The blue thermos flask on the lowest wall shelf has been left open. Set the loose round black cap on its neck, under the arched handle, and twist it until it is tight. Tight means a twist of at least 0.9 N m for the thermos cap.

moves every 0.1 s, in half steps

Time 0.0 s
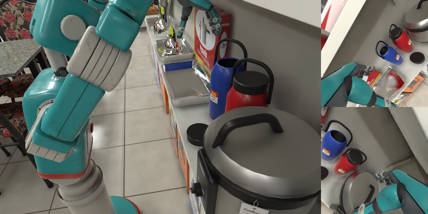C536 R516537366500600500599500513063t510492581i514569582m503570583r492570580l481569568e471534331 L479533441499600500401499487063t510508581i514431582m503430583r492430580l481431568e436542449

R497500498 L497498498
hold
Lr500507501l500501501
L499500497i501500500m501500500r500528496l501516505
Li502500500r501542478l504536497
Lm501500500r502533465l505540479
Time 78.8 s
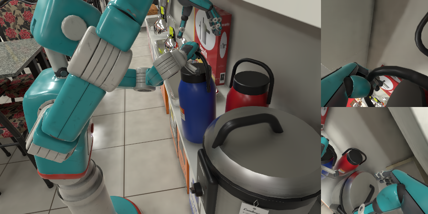C536 R516537366500600500599500513063t510492581i514569582m503570583r492570580l481569568e471534331 L525571414546564561461577449000t510463577i513475578m503476576r493471537l486472533e476591420

Lt508475477i495515488
Li495516486m499510490
Lm499509492
Lm499509493
Lm499509492
L498500499
L503502495498502499500
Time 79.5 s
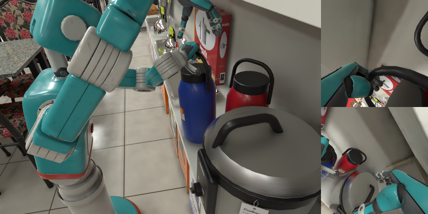C536 R517537366500600500599500513063t510492581i514569582m503570583r492570580l481569568e471534331 L525571414546564561461577449000t510463577i513475578m503476575r493471537l486472533e476591420

L509502489498506499500
L513504484498508499500
L515504484498506499500i496513490m499511489
L514504485498506499500
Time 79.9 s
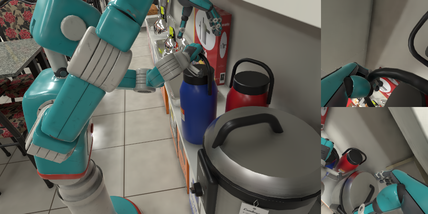C536 R516537366500600500599500513063t510492581i514569582m503570583r492570580l481569568e471534331 L528571411548564559459577451000t510464577i513475578m503476575r493471538l486472533e477591417

L509504489498506499500t508474476
Li496514489
L500502500i495515488m499510490
hold
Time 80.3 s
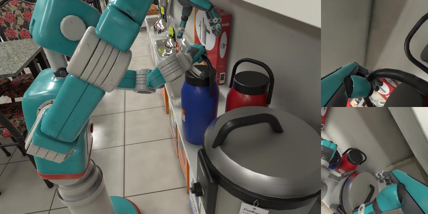C536 R516537366500600500599500513063t510492581i514569582m503570583r492570580l481569568e471534331 L529571409550564559457577452000t509464577i513475579m503476575r493471538l486472533e477591416

hold
R478518486 L501504503t505482487i497510493m499507494
R462538470 L501502503t501497498i499502499m500501499r500501500
R456546462501500498500 Lt500502500i500498500m500499500r500500501
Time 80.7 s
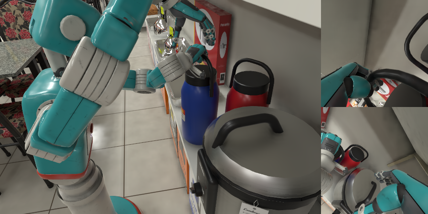C536 R512542362500600500599500513063t510492581i514569582m503570583r492570580l481569568e471535322 L529571409550564558458577452000t509466578i514474579m503475576r493471537l486472533e477591416

R456546464 Lt500503500i501497500m500497500r500500501
R454544468 Lt500509501i501493500m500490502l500500501
R457542470 Lt500529504i502477503m501474505r500502503l501502502
R461542472 Lt501549502i502468505m501453505l500501503
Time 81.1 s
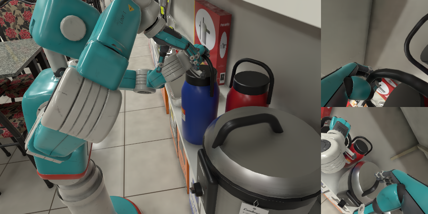C536 R503552354501600500599499513063t510492581i514569582m503570583r492570580l481569568e469540308 L530571409550564558458577451000t510470578i516461581m504466576r493471540l486474535e477591416

R461540475 Lt501545505i501465504m499449504r501503505l500501502
R462538478e485518461 L494496498t500524499i499480500m500471500r501502504l500500503
R465536480499498502500e484516466 L488488492t500504499i499489498m500496500r501502505
R470534483499492502500 L480478482501500498500m501506502l500500502
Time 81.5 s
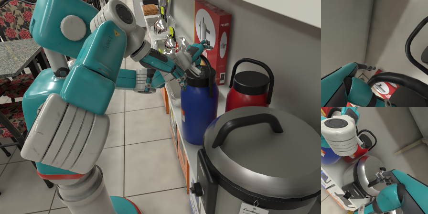C536 R496560349500600500599500514063t510492581i514569582m503570583r492570580l481569568e466544299 L528570408550564558458577451063t510508581i516432583m504426581r494474545l486474538e477591416

R474532488500482500500 L475468476
R478530490500474500500 L471462471m500502501r499499499l500500501e507490467
R480526494500468500500 L471464471502502501500r499499498e504500457
R486524500500466500500 L479476484505514508500e500508478
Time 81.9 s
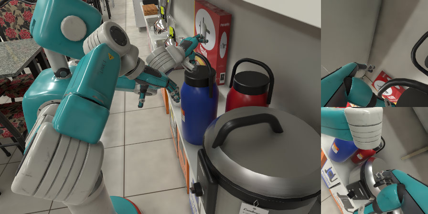C536 R492567347500600500594500534063t510492581i514569582m503570583r492570580l481569568e464550293 L523563402551564558456577453063t510508581i516430582m504430582r493474545l486474539e479588410

R490520505500466500500 L490490501510526514500r500500499
R495518511500466500500 L495496508514532516500
R497516515498466499500 L495496508514532516500
R500514519493468496500 L496498507514532516500
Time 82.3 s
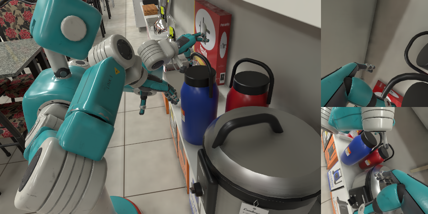C536 R491571349501600499583500556063t510492581i514569582m503570583r492570580l481569568e464554291 L523562403556565551439574473063t510508581i516430582m504430582r493474544l486474539e478590413

R504510524487468491500 L496498507514532516500
R508508529486466489500 L496496509514532516500
R508508532487466487500 L497496508514532516500
R510508533486466484500 L496498507514532516500e493496529
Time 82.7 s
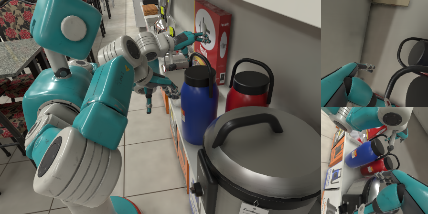C536 R494573355511599491566500575063t510492581i514569582m503570583r492570580l481569568e468553294 L523562404559567544426567496063t510508581i516430582m504430582r493474544l486474539e477591418

R511506534486466484500 L496498507514532516500e493488536
R512504536488466485500 L496498507512532515500e493490536
R514504538491466485500 L496498507512532518500
R514504538492466483500 L496498507514534516500
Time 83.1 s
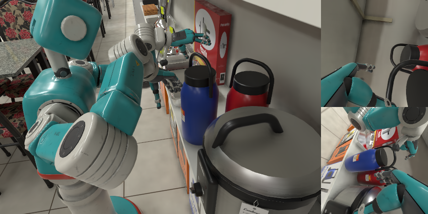C536 R497574363525596487545500589063t510492581i514569582m503570583r492570580l481569568e473552299 L522561405560571536421557521063t510508581i516430582m504430582r493474544l486474539e476589424

R517504537493468481500e519496526 L496498507514534516500
R515506539493468481500 L496498507514532516500
R514506538493466481500 L498498506514532516500
R514506538496466481500 L498500506514532516500
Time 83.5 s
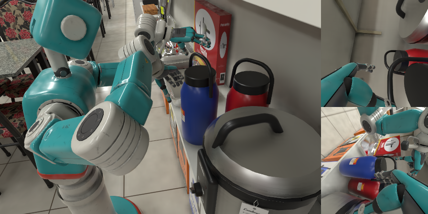C536 R502575371541591491522500598063t510492581i514569582m503570583r492570580l481569568e477552304 L522562406560575529423544545063t510508581i516430582m504430582r493474544l486474539e475587428

R513508535499466480500 L497500505514532516500
R511510534499466480500 L497500505514532516500
R510510533499466480500 L497500505512532518500
R509510530500466481500 L497500505512532518500
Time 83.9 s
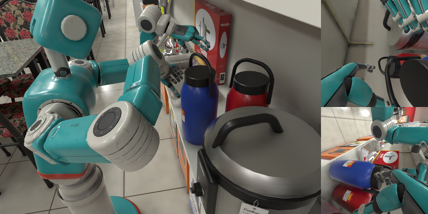C536 R505577379555584502497500600063t510492581i514569582m503570583r492570580l481569568e480555308 L522562407556580522432530567063t510508581i516430582m504430582r493474544l486474539e474584430

R508512529500466481500 L497500505514532516500
R506514528503468481500 L497500505514532516500
R506514528505468482500 L497502505514532516500
R505514525506466480500 L497502505514532516500e498470511
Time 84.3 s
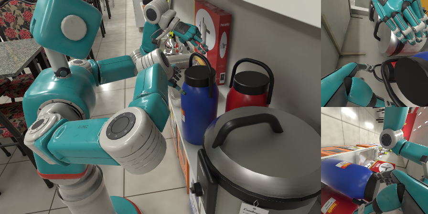C536 R507580385563575518472500596063t510492581i514569582m503570583r492570580l481569568e483559310 L522563408551584517447515584063t510508581i516430582m504430582r493474544l486474539e474580431

R505514522506466480500 L497502505514532516500
R504512519508466481500 L497502505514532516500e496466509
R504512519509468482500 L498502503514534516500
R502514518509472482500 L498502503514532516500e496464502
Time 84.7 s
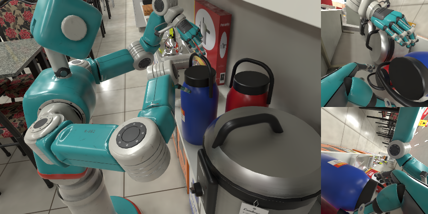C536 R509583390566564538450500587063t510492581i514569582m503570583r492570580l481569568e485565311 L521563409544588514469501595063t510508581i516430582m504430582r493474544l486474539e473573433

R502514518508476484500 L498502503514532516500e496462499
R502512516510486485500 L497502505514532516500
R500510514513494484500e504514505 L496504502514532516500e501460484
R498508513511498483500 L496504502515532517500
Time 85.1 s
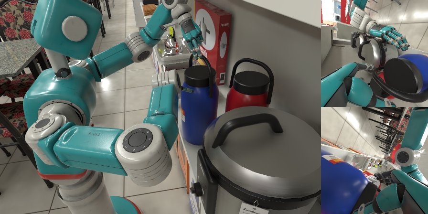C536 R510586394569553549442500582063t510492581i514569582m503570583r492570580l481569568e486569311 L521564410537592513493488599063t510508581i516430582m504430582r493474544l486474539e473565432

R500506512510500485500 L497502505513530516500e502460471
R497504508507500490500 L494500501508520510500
hold
L496502499
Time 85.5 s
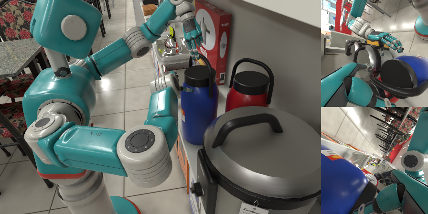C536 R510586395572547551442500581063t510492581i514569582m503570583r492570580l481569568e486570312 L521564411533594514505484599063t510508581i516430582m504430582r493474544l486474539e473560429

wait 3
L497502498
R494498498 L498504499
L498504499
hold
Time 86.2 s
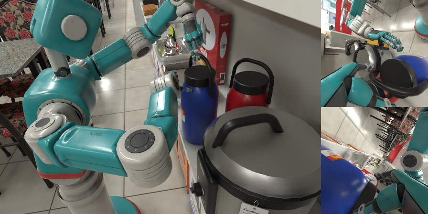C536 R510586395572547551442500582063t510492581i514569582m503570583r492570580l481569568e486570311 L522565411533594514505484599063t510508581i516430582m504430582r493474544l486474539e473560429

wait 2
Rt500499500i500502500
Rt500495498i500507497m500504498r500502499
Rt500489494i500513493m500510495r500507496l500504498
Rt500486490i500516489m500514491r500513492l499507495
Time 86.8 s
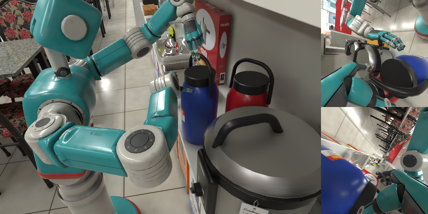C536 R510586395572547551442500582063t510485578i514578578m503576580r492574578l481570567e486570311 L522565411533594514505484599063t510508581i516430582m504430582r493474544l486474539e473560429

Rt499488491i500512491m500513491r500514491l499512490
Rt499493494i500508493m500509493l498512489
Rt500497497i500504495r500506495
Ri500502496
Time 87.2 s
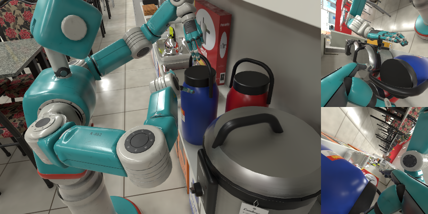C536 R510586395572547551442500582063t509476570i514586573m502588571r492587569l479582555e486570311 L522565411533594514505484599063t510508581i516430582m504430582r493474544l486474539e473560429

Ri500502497
Rl500501499
R503500507 L496504499
R519500519 L497514501
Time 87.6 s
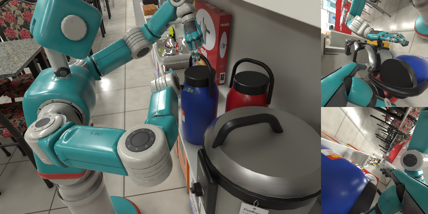C536 R511586396572547551442500581063t510476570i514588570m502588571r492588568l479583554e486570312 L522566411533594514505484599063t510508581i516430582m504430582r493474544l486474539e473561429

R532500528 L499524502
R538500530 L502528504
R536498528 L502528504
R528498523 L502526501
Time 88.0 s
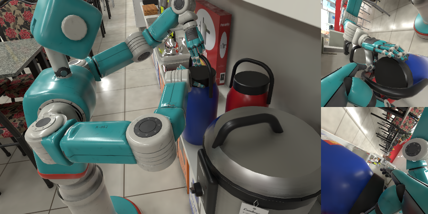C536 R519586402572547551442500581063t510476570i514588570m502588571r492588568l479583554e488570320 L523571412533593514505484599063t508509580i516430582m504430582r493474544l486474539e474565431

R519498515 L497520498
R512500510 L494518498t503498501
R509502508 L496518499
Lt504496502
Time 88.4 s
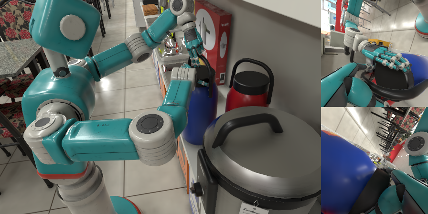C536 R522586405572547551442500581063t510475570i514588570m502588571r492588568l479583554e489571324 L522572411534593513505485599063t507512579i516430582m504430582r494475543l486474539e473566432

Lt505494502r499499501
R498498499 Lt506493503
L500518500t506492503
Lt506492503r499498501
Lt507491503
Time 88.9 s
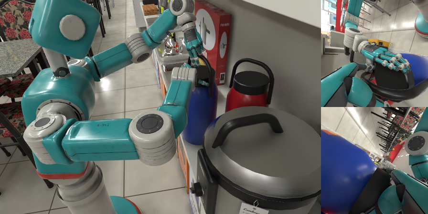C536 R522586405572547551442500581063t510475570i514588570m503588571r492588568l479583554e489572324 L522572411534593513505485599063t507512580i516430582m504430582r494474542l486474539e473566432

L502514501498498503500t508490503
L507508504485494505500t508489503r499499502
L510502507475490505500t508490503r499499503
L508502505470488506500t508492502
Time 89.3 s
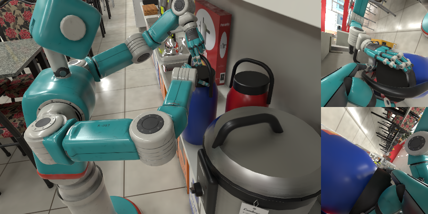C536 R523586405572547551442500581063t510475570i514588570m503588571r492588568l479583554e489572324 L524572412531595504502495600063t511504582i516430582m504430582r493473544l486474539e473566432

L501500503471490505500t505497500r500500501
L496506499t503500500
L495510497t501502499r500501499
R496498499 L490506493t500503499m500501500
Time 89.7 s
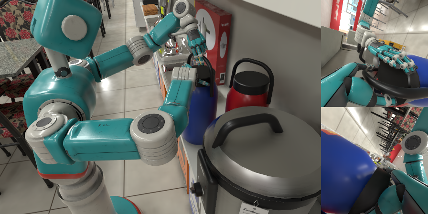C536 R523586405572547551442500581063t510475570i514588570m503588571r492588568l479583554e489571324 L524573412529595493498508600063t514503582i516430582m504429582r493473545l486474539e473569433

R498498503500502500500 L487504491t499502499
R499500504500508500500 L487502491500498500500
R501500503502510501500 L488502492
R501500503m499498501 Lt501500500
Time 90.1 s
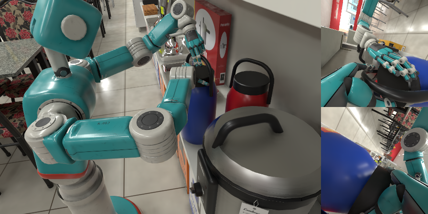C536 R523586405574547549445500584063t511475570i515589569m503590569r491589568l479583554e489570324 L523573412529595493497508600063t511505581i516430582m504430582r493474543l486474539e473571435

Ri499498502m499497502 Lt501500500
Ri498497502m498496502
Ri498496503m498495503
Rr500499501
Ri498496503m498495503
Rm498494503
R502502504498506499500t498500500i497496503r501499501 L496504495501500498500
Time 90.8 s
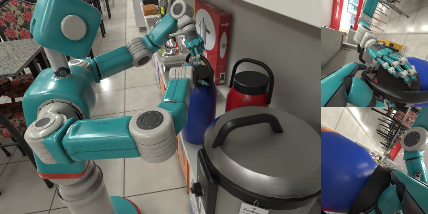C536 R523586405574547548446500584063t511475570i515589569m503590569r491589568l479583554e489570324 L523573412529596493497508600063t510505581i516430582m504430582r494474543l486474539e473571434

R504502505497516501500i497495503m498494504 L494504494501498498500
R503502507499524502500m498493504r501498501 L493504493t503500500
R505502508500530500500i497495504 L491506492501496498500t504500500
R506502509500532500500i497494505m497492505e504506524 Lt505500500
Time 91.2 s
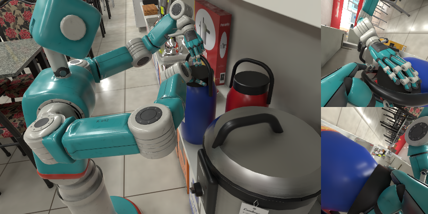C536 R522586406581547536459500591063t511475570i516590568m503590569r492588568l479583554e489568326 L522573411529595493494509599063t507504581i516430582m504430582r494474543l486474539e472571435

R508504510500530500500i496493505m497491505e503508525 L493506493501498498500r499499501e495506508
R509502508500526500500t498501500i495492506 L493506493501498498500t507501500e495504508
R510502507499518502500m497490505
R510504507499512502500t497501500i494491507m497490506
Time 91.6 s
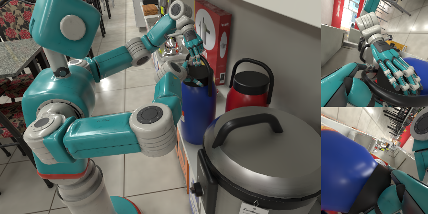C536 R522586406584547527470500595063t512475569i516590567m503590569r492588568l479583554e490569328 L522573411529596493493509599063t505505580i516430582m504430582r494474543l486474539e472571436

Rm497489506
Rt496501500i494490507
R513502506t495501501i494489508m497488506r501500501 Lt508500500
Lr499499502
Ri494488508m497487506 Lt508500501
Rt496501500 Lt508500501
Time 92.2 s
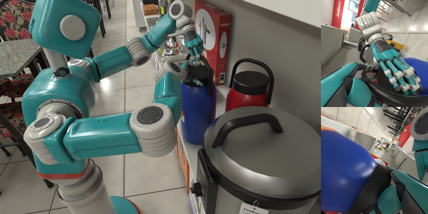C536 R522586406584546527470499595063t510475570i515589568m503590570r492588569l479583554e490570328 L522573411529596493493509599063t504506580i516430582m504430582r494474543l486474539e472571436

R511502505497512501500i493488508m497487506 L494504494502498497500
R511502505499518502500i493488508 L493504493502496497500
R510502507499520502500i493487508m497486506r500500499
R510502507499518502500i493486509 L493502493504496498500
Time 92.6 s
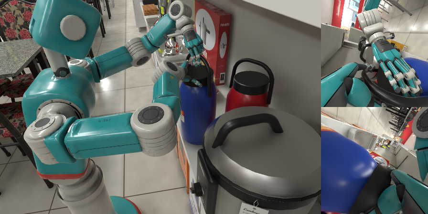C536 R522586406586546522476499597063t510475569i515589569m503589570r492587569l479583554e490570329 L522573411529596493492509599063t502504580i516430582m504430582r493473544l486474539e471571436

R513502506
Rt496502501i493486509m497485506 Lr499499501
R514502504497510501500
Ri493485509
hold
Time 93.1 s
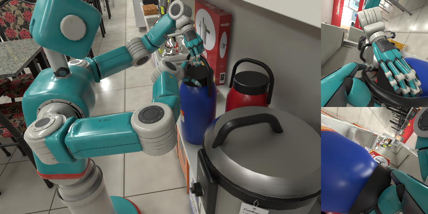C536 R522586406586546521477499597063t510475569i514588569m503589570r491588568l479583554e490570329 L522573411528596494491509599063t502504580i516430582m504430582r493473544l486474539e472571436

hold
R514502504t495502501i493484509m498484506
Rm498484507
hold
Ri493483510
Rt496503501
hold
R514502504t495503501m498484506
Ri494482509m498483506 Lr500500501
hold
hold
Lr499500500
hold
hold
Rt493503502i494482509
Lr499499500
Rt493504502m498482506
Rt493504501
Rt493504502i494482510
Rt493504502
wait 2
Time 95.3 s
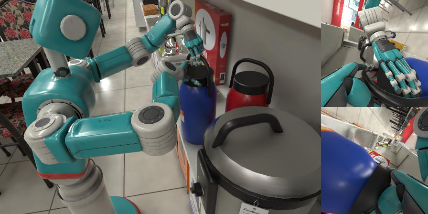C536 R521586406586546521477499597063t509475569i514588570m502588570r491588568l479583554e490570329 L522573411528596494491509599063t501504580i516430582m504430582r493473543l486474539e472571436

R509502501497506501500m498482506 L496504495
R504502501497504501500i494481510 L501504496502502497500r500500501
R498502499499502502500m499482506 L502502497502504497500
R492500497499502502500t495504502 L503502499502506497500
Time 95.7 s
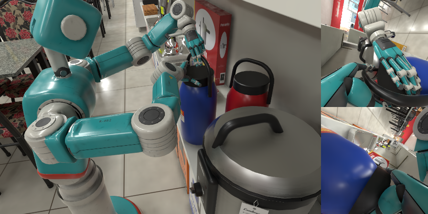C536 R521586406586546522475499597063t508475569i511586571m501587572r491588568l479583554e490571328 L523573411529596493495509599063t506504580i516430582m504430582r493473544l486474539e472570435

R486500496497502501500i497483508 L502500501502508497500
R480500494497500501500t497504502i498484507 L502500501501508498500
R475500491t499503502i499489504m502488502r500504498 L500496500499506497500r500500499
R469500489t501503502i499493502m502492501r501507496 L496490499501504498500t499502501
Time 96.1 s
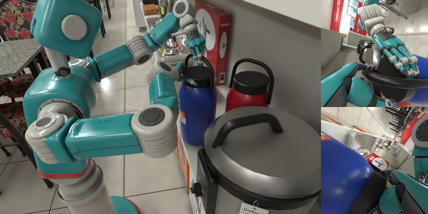C536 R517586405585547522475500597063t505478571i509576576m501577575r491582572l479583554e490570327 L524573412529595492500508600063t513505581i516430582m505430582r493473544l486474539e473569434

R464500486500498500500t503501501i500497501m502495501r501509494 L493480500501504498500t498503500
R464500486499496502500t504498499i501505498m502504499r501506496 L492474502500504500500t498502500
R467500485496492507500t504497498i503512494m501512496r500501500 L488468500500498500500
R470500483495490511500i503512494m501512496r500498501 L487468498498492499500
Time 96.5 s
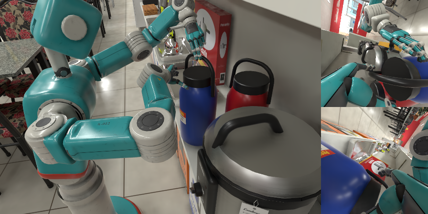C536 R510586402583550525471501596063t509477570i511581574m502582573r492590567l479583554e489570325 L523567413529595492500508600063t511507581i516430582m505430582r493473543l486474539e473564432

R469502478493490515500t501498499i503508495 L489476498493480496500m498501501
R468504472493490515500 L492488497488470492500m499500500
R468506465493490515500m500502499 L492494495488466490500
R470508459492490516500 L493496493488466490500
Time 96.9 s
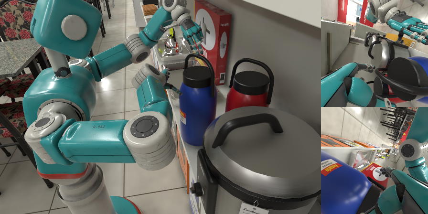C536 R503588396575560528464502593063t510475570i513587570m503588571r492588568l479583554e488568319 L522564412537593492480516597063t510507581i516430582m504430582r493473543l486474539e470568437

R471508453492490516500 L495496492486466489500
R475510450495490516500 L497496493485466490500
R477510447495490516500 L494496494487466491500
R481512445492490516500 L494496494488466490500
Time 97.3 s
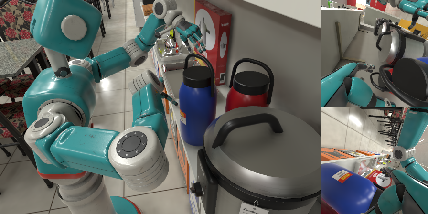C536 R498590385565570530457502590063t510475570i513587570m503588571r492588568l479583554e484568308 L522563411545589494458528586063t509508581i516430582m504430582r493473543l486474539e467574442

R484512444492490516500 L494496494486466489500
R485510445493490515500e473504456 L495496492485466490500t501500500
R487510446493490515500e474504459 L497496493487466491500
R491510449493490515500 L497498493488466490500
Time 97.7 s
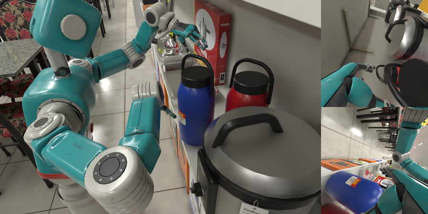C536 R496593374555578530450502586063t510475570i513587570m503588571r492588568l479583554e478568298 L521563410553585497440539570063t508508581i516430582m504430582r493473543l486474539e464577445

R493510452492490516500 L494498494486466489500t503499500
R492508457492490516500 L495498492485466490500t504499501
R493506462493490515500 L497500493485466490500
R494504470494490513500 L497500493488466490500t504499500
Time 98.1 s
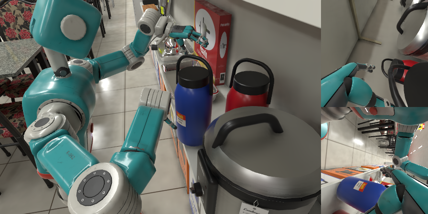C536 R494595365543585530443500582063t510475570i513587570m503588571r492588568l479583554e473570293 L521562409559580503429551549063t509508581i516430582m504430582r493473543l486474539e463580446

R496502483496494509500 L496500495488466490500
L494500494485466490500t504499500
R498500499 L495500492485466490500t504500500
L497502493487466491500t504499500
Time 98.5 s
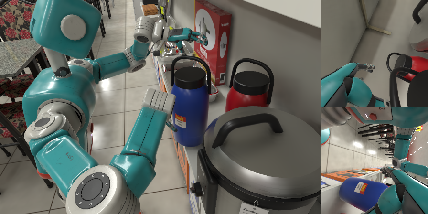C536 R494595364540587530442499581063t510475570i513587570m503588571r492588568l479583554e473571292 L521563408563577511423560524063t511507581i516430582m504430582r493473543l486474539e465581444

L497502493488464490500
L497502493488464490500t503499500
L497502493486466489500
L497502493486466489500t502499500
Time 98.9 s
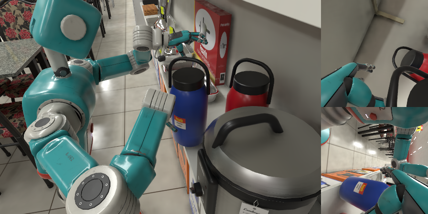C536 R494595364540587530442499581063t510475570i513587570m503588571r492588568l479583554e473571292 L521563408565573520425567498063t512505581i516430582m504430582r493473543l486474539e469582440

L497504493487466491500e519498474
L497504493487466491500
L497504493488464490500
L497502493488468490500t500501499
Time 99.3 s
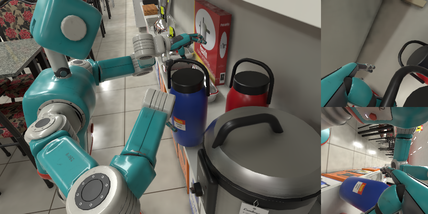C536 R494595364540587530442499581063t510475570i513587570m503588571r492588568l479583554e473571292 L521564406564571530434570473063t513504581i516430582m504430582r493473543l486474539e473582434

L496500495493480493500t501501499
L496500499497492498500t500501499
Lt500500501
hold
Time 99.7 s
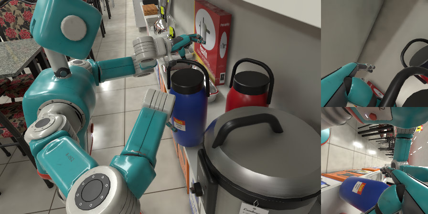C536 R494595364540587530442499581063t510475570i513587570m503588571r492588568l479583554e473571292 L521564406563571532437571468063t512504581i516430582m504430582r493473543l486474539e474581431

hold
Lt501501499
hold
L501498503
R499500502 Lt502501500
